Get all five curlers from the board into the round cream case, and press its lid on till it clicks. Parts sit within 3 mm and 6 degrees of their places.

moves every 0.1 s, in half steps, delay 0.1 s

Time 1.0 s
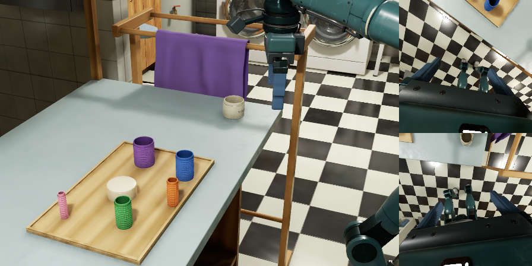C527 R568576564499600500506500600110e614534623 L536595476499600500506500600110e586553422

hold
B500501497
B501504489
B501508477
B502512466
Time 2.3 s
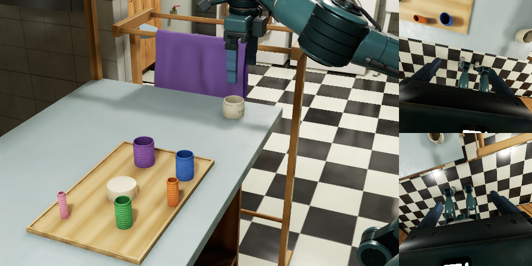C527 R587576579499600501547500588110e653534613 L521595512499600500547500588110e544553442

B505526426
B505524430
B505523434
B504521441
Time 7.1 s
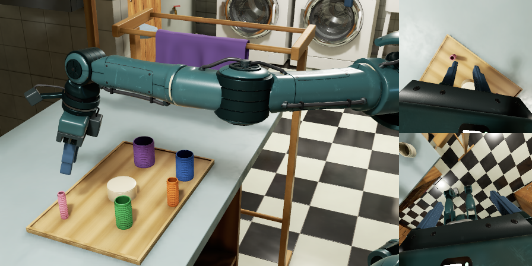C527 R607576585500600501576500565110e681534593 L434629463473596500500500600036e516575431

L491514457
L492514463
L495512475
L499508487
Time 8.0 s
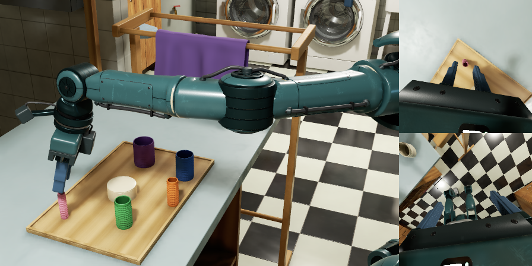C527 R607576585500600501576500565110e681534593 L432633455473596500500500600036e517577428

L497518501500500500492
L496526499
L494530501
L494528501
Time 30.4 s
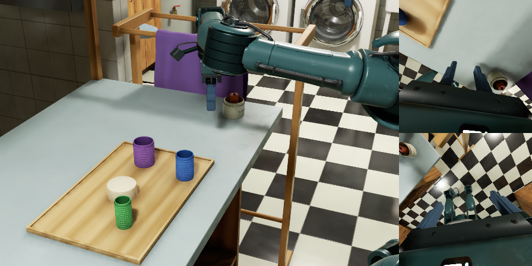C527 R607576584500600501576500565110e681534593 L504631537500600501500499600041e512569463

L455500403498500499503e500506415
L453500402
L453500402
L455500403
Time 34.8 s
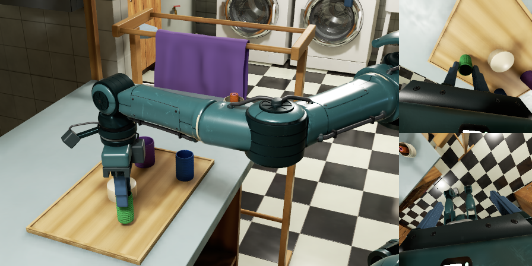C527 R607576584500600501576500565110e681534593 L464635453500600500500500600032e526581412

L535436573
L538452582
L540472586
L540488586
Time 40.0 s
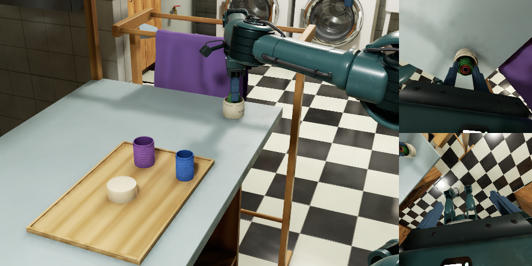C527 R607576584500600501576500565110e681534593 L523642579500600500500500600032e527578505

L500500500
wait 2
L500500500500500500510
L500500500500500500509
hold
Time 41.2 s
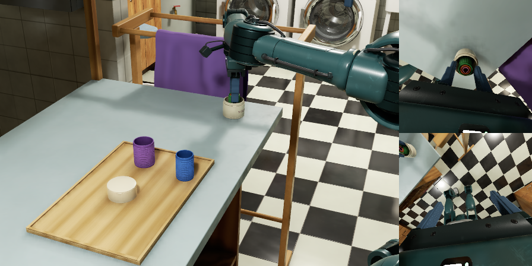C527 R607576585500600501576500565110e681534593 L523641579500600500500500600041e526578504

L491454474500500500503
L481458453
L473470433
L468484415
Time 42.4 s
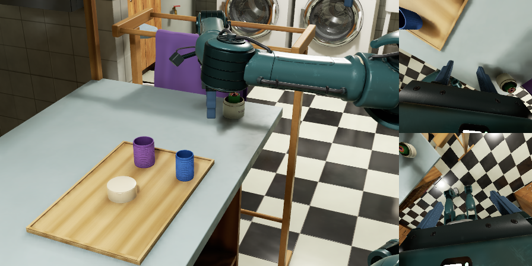C527 R607576584500600501576500565110e681534593 L504631527499600501500499600055e512573450

L461500401498500499504
L461502401
L465504406
L471508422
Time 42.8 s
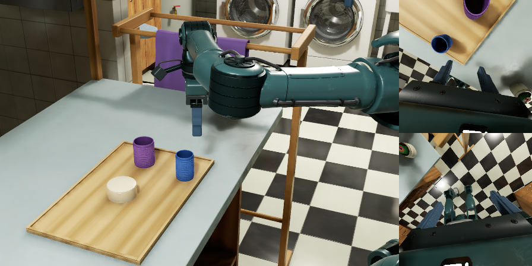C527 R607576584500600501576500565110e681534593 L495631505500600500500500600059e516577431

L477510441
L486510461
L490508479500500500503
L496506492
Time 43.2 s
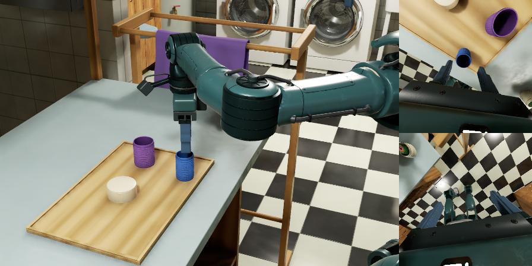C527 R607576584500600501576500565110e681534593 L491633493500600500500500600059e519579424

hold
hold
hold
hold
L500506500
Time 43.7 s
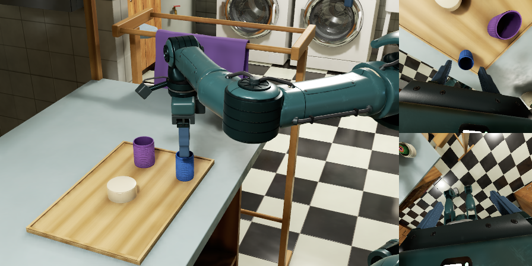C527 R607576584500600501576500565110e681534593 L491634493500600500500500600062e519579424

L499516502500500500491
L499524502
L500528500
L501526498
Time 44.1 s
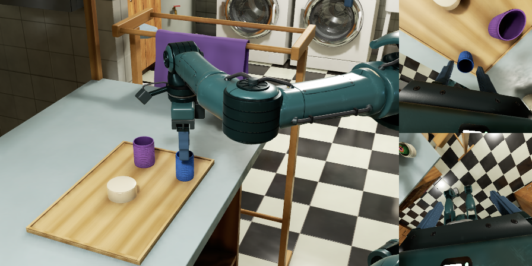C527 R607576585500600501576500565110e681534593 L490638493500600500500500600053e518579424

L500518500
L500510500
hold
hold
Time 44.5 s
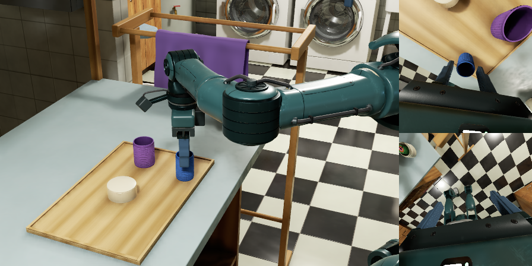C527 R607576584500600501576500565110e681534593 L490641493500600500500500600053e518580424

L500500500500500500483
hold
hold
hold
L500500500500500500493
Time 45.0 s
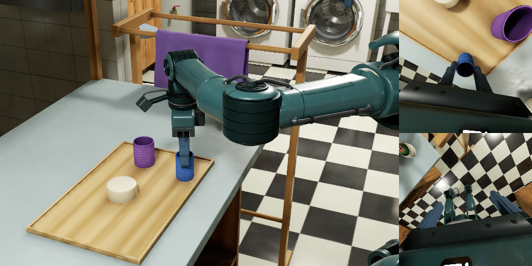C527 R607576584500600501576500565110e681534593 L490641493500600500500500600040e518580424

hold
L500500500500500500504
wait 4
L501494503500500500490
L503484509
L510464524
L516446540
L523436562e483470546
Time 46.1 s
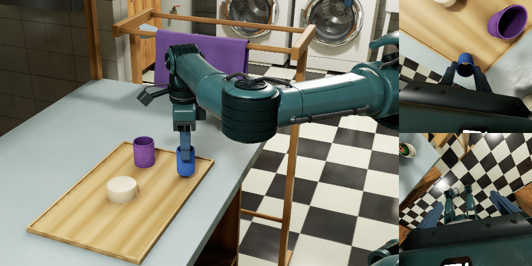C527 R607576584500600501576500565110e681534593 L492635497500600500500500600040e517578428

L528438575
L532452585
L533474586
L534488589500500500500
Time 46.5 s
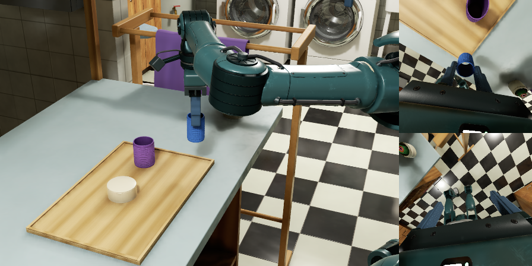C527 R607576585500600501576500565110e681534593 L499623514500600500500500600040e513572443

L534498589
L534502589
L534500589
L534500589e507486582
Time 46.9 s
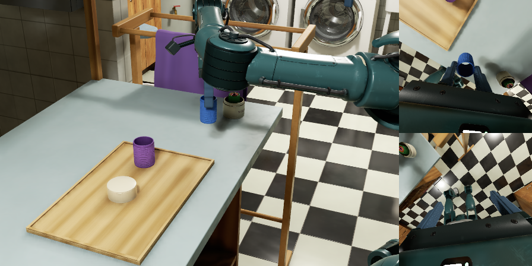C527 R607576584500600501576500565110e681534593 L506623534500600499500501600040e512570462

L534500589
L534500589
L535500587
L534500589
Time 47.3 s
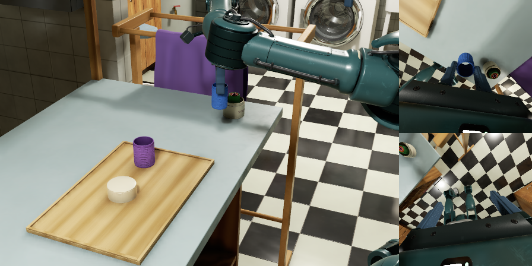C527 R607576585500600501576500565110e681534593 L514623553500600499500501600040e516568481

L534500589
L531502579
L527504570
L520506552
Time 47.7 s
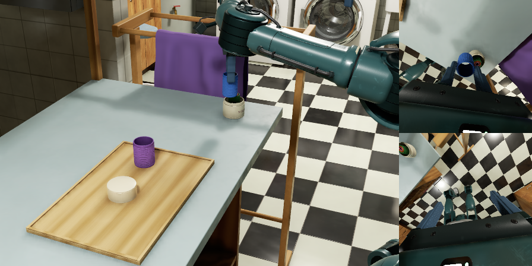C527 R607576585500600501576500565110e681534593 L521623572501600499500501600040e524569499

L512506535
L505506518
L503506507
hold
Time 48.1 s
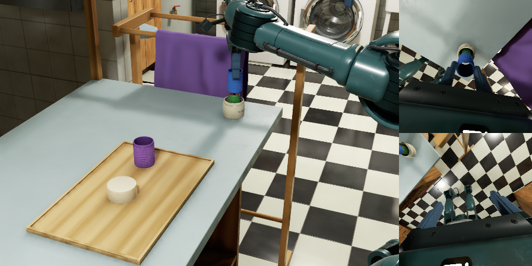C527 R607576585500600501576500565110e681534593 L524624578500600500500500600040e527570504

L500502500
hold
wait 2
L498504499
L498510499
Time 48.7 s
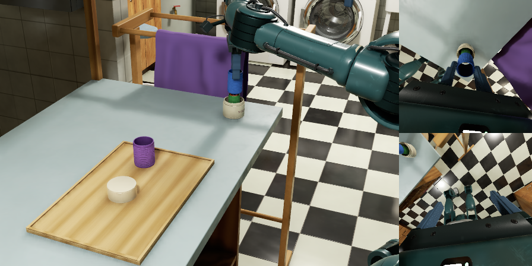C527 R607576585500600501576500565110e681534593 L524625579500600500500500600040e527571504

L498512499
L500510500
L500512500
L500516500
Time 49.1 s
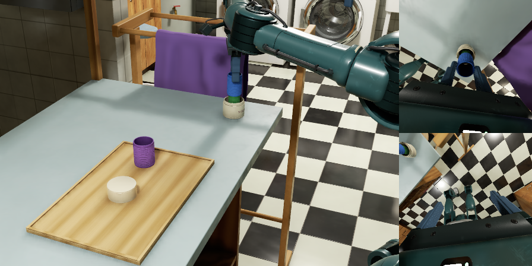C527 R607576584500600501576500565110e681534593 L524627578500600500500500600040e527572504

L500522500
L500530500
L500536500
L500536500
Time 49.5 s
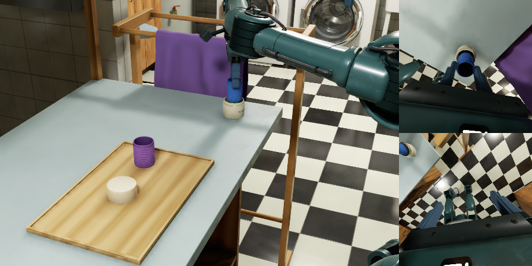C527 R607576584500600501576500565110e681534593 L524633578500600500500500600040e527575504

L500536500
L500532500
L500522500
L500514500
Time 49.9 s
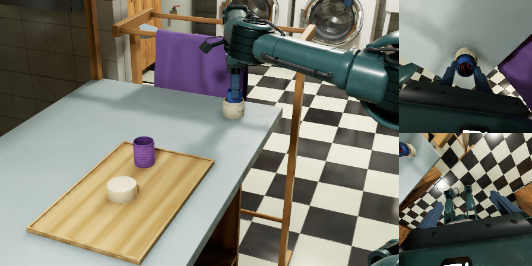C527 R607576585500600501576500565110e681534593 L524640578500600500500500600040e526579504

L500508500
hold
hold
hold
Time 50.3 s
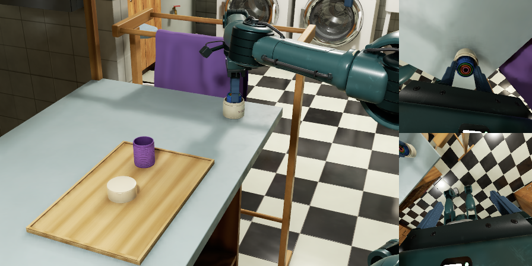C527 R607576584500600501576500565110e681534593 L524642578500600500500500600040e526579504

L500500500500500500510
hold
hold
hold
hold
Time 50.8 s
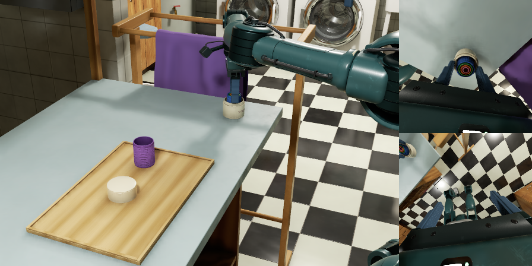C527 R607576584500600501576500565110e681534593 L524642578500600500500500600050e526579504

hold
L500492500
L498482499500500500503
L491466492
L483454479
L468458461
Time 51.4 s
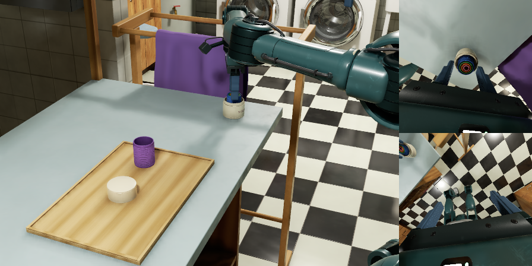C527 R607576585500600501576500565110e681534593 L522636577500600500500500600053e525576502

L454468444500500500505e470474445
L442484429
L438496421
L432500415
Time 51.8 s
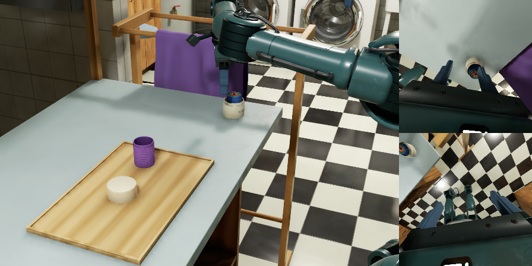C527 R607576585500600501576500565110e681534593 L512631564500600500500500600058e517572487

L431500416500500500504
L433500418
L433500418
L431500416
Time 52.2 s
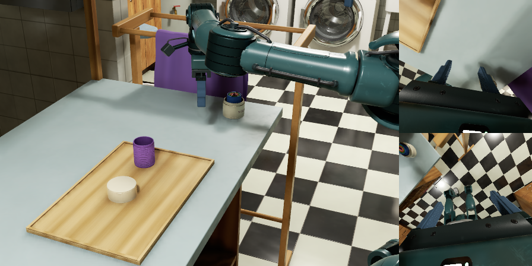C527 R607576585500600501576500565110e681534593 L496631545500600500500500600062e512573470

L433500418498500499504
L434500416
L433500418
L433502420e502502451
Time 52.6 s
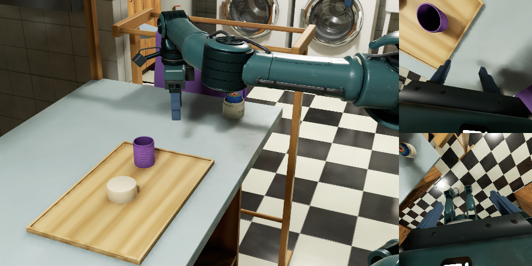C527 R607576585500600501576500565110e681534593 L481631526501600500500500600066e511575457

L438506424499500502504e503500456
L449508436e503502468
L461508451
L476508471
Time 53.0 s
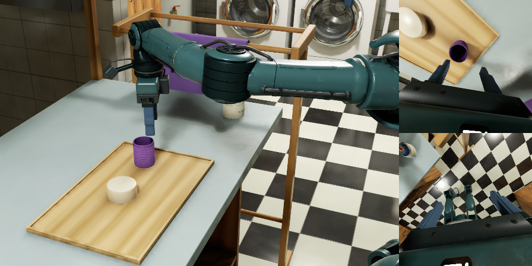C527 R607576584500600501576500565110e681534593 L469632511500600500500500600070e511575450

L489508488
L496506495
L498504499
L500502500
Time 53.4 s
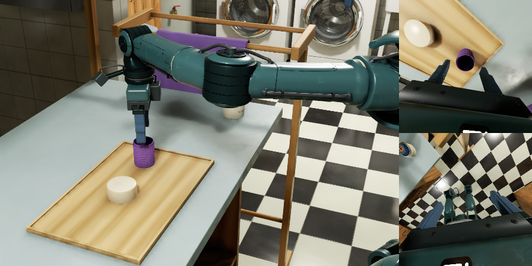C527 R607576585500600501576500565110e681534593 L466633508500600499500501600070e511576449

hold
hold
L500506500
L500516500502500501492
L500524500
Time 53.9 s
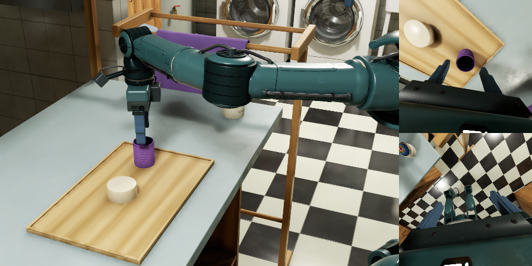C527 R607576585500600501576500565110e681534593 L466635508500600499500501600070e511577449

L500528500
L500526500
L500518500
L500510500
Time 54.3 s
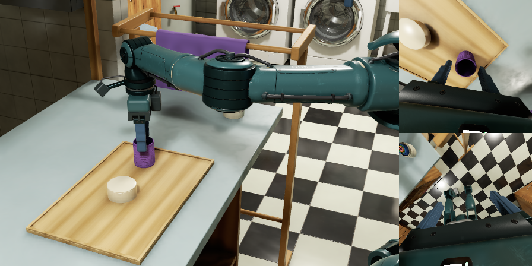C527 R607576585500600501576500565110e681534593 L466640508499600500500500600062e511578449

hold
hold
L502498501500500500482
hold
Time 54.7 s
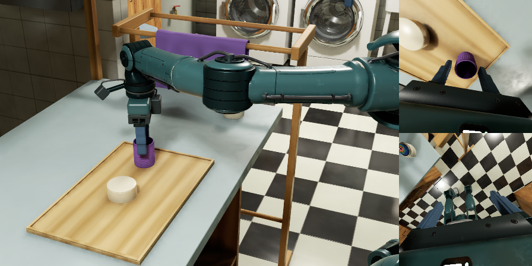C527 R607576585500600501576500565110e681534593 L466641508499600500500500600062e511578449

L500500500
hold
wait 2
L500500500500500500493
L500500500500500500504
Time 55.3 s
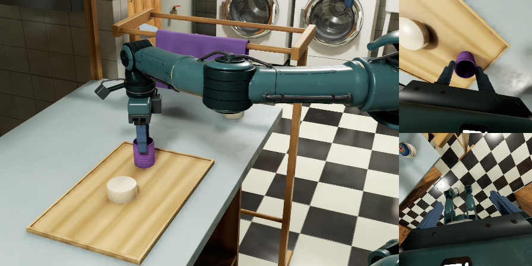C527 R607576585500600501576500565110e681534593 L466641508499600500500500600049e511578449

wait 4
L501494503500500500490
L504486508
L515466520
L528446534
L541434550
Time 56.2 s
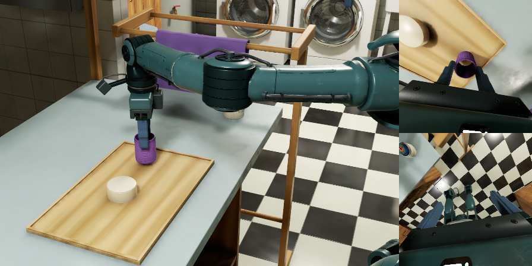C527 R607576584500600501576500565110e681534593 L469635511499600500500500600049e511576450

L552436562
L558452571498500499500e501474544
L558472574e502478550
L558488574
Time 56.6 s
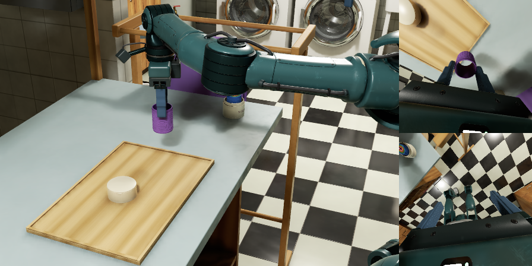C527 R607576584500600501576500565110e681534593 L480623525499600500500500600049e512571459

L559498572
L561502573
L559502572
L560500575
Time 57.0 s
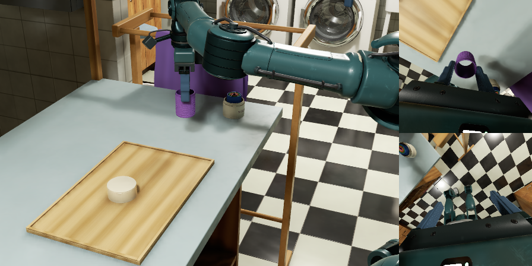C527 R607576584500600501576500565110e681534593 L494623542500600499500501600049e513570472

L560500575
L558500574
L559500572e524492565
L559500572
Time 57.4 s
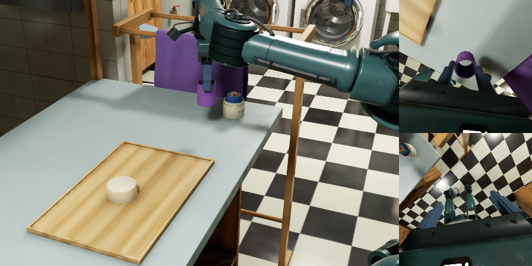C527 R607576584500600501576500565110e681534593 L507623558500600499500501600049e517569487

L558500571
L554502566
L545504558
L532506541
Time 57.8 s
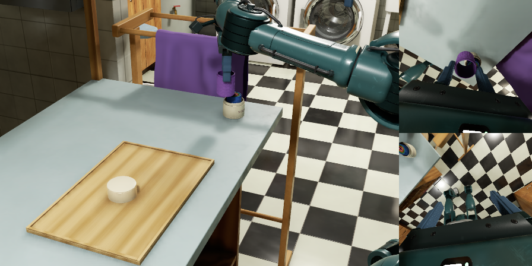C527 R607576585500600501576500565110e681534593 L520623574500600499500501600049e525569501

L519506525
L509506511
L504506505
hold
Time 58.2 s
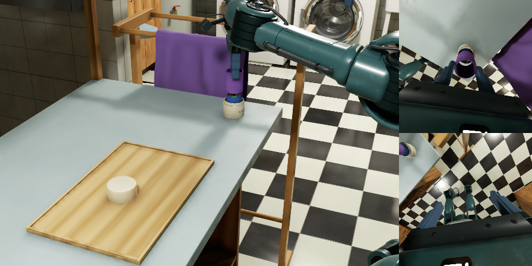C527 R607576584500600501576500565110e681534593 L524624578500600500500500600049e527570504

hold
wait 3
L500506500
L499510497
L499512497
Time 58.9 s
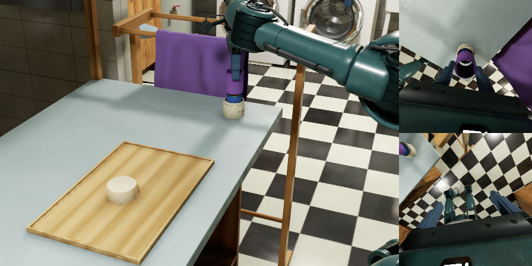C527 R607576584500600501576500565110e681534593 L524625579500600500500500600049e527571504

L500510500
L502512501
L500514500
L500518500
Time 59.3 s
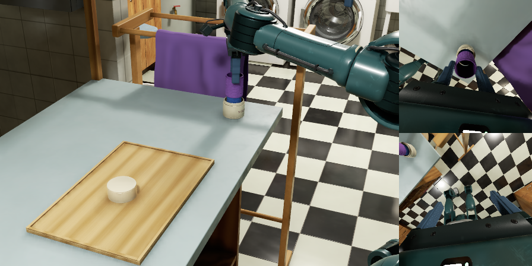C527 R607576585500600501576500565110e681534593 L524628578500600500500500600049e527572504

L500522500
L500526500
L500528500
L500528500
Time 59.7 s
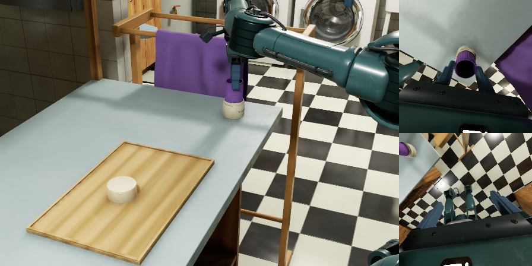C527 R607576585500600501576500565110e681534593 L524633578500600500500500600049e526575504

L500528500
L500526500
L500522500
L500518500
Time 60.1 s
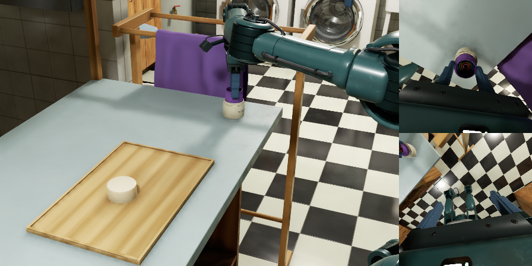C527 R607576585500600501576500565110e681534593 L524639578500600500500500600049e526578504

L500512500
L500506500
L500504500
hold
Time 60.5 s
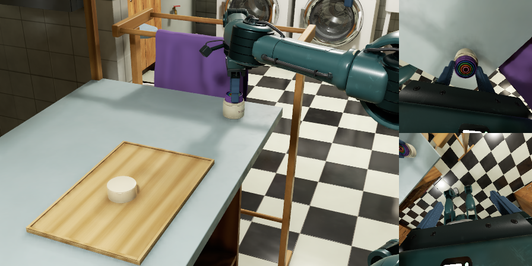C527 R607576585500600501576500565110e681534593 L524641578500600500500500600049e526579504

hold
hold
L500500500500500500510
hold
hold
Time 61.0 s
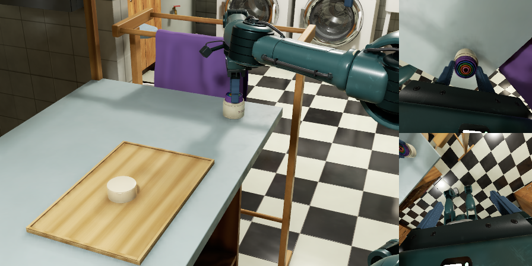C527 R607576584500600501576500565110e681534593 L523642578500600500500500600055e526579504

hold
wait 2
L500492500
L498482499500500500503
L492468490
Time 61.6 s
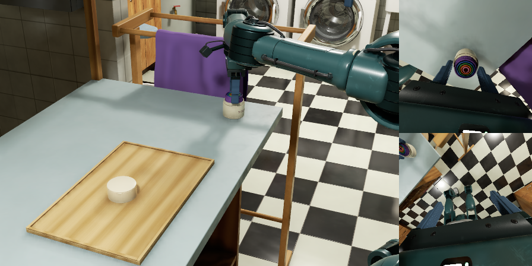C527 R607576585500600501576500565110e681534593 L523640578500600500500500600059e526578504

L486458478
L473464457
L463476438500500500504
L451490423e463486423
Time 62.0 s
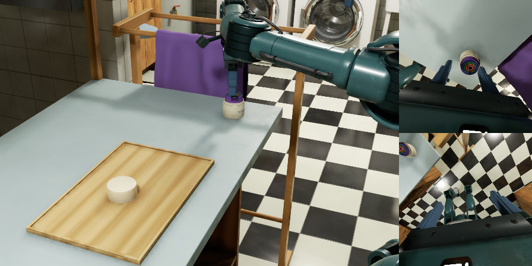C527 R607576585500600501576500565110e681534593 L519633571499600500500500600065e521574495

L445496414e464488417
L443500410
L443500410498500499504
L443500410
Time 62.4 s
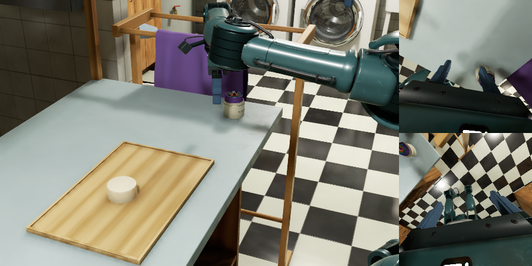C527 R607576584500600501576500565110e681534593 L507632552499600500500500600069e513573476

L443500410
L441500409
L443500410500500500503
L445500411
